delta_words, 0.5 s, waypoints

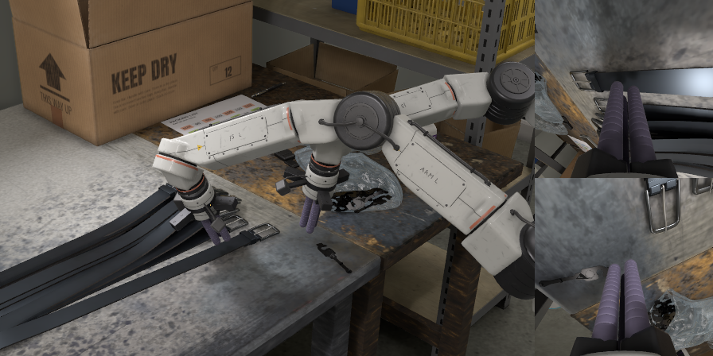R 114 991 1562, -15 98 12, -92 -18 34, 10. L -79 997 1520, 33 91 26, -71 42 -57, 10. Camera 1035, 1 49 87, 100 -2 0

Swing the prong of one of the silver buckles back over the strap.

R left 52 down 20 away 71 tipaway 10 cw 2 tipleft 13 close 1 L left 1 down 21 open 1
